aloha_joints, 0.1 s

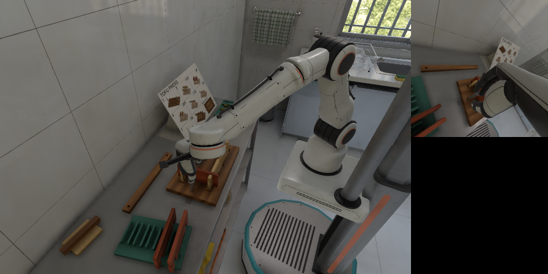R joints -61 24 90 -66 93 83, 453 428 177, -1 -3 -100, 78 -62 2, 23, tips 22 44 176, 34 89 178, 9 89 178, -14 57 94, -30 56 84. Torso joints 499. Base. Camera 113 884 799, 40 -67 -63, -86 -51 0
[-1.066, 0.418, 1.566, -1.150, 1.630, 1.451, 0.17, 0.022, 0.044, 0.176, 0.034, 0.089, 0.178, 0.009, 0.089, 0.178, -0.014, 0.057, 0.094, -0.030, 0.056, 0.084, 0.499, 0.000, 0.000, 0.000]

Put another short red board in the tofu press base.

[-1.085, 0.406, 1.592, -1.124, 1.489, 1.417, 0.17, 0.022, 0.044, 0.176, 0.034, 0.089, 0.178, 0.009, 0.089, 0.178, -0.014, 0.057, 0.094, -0.030, 0.056, 0.084, 0.499, 0.000, 0.000, 0.000]
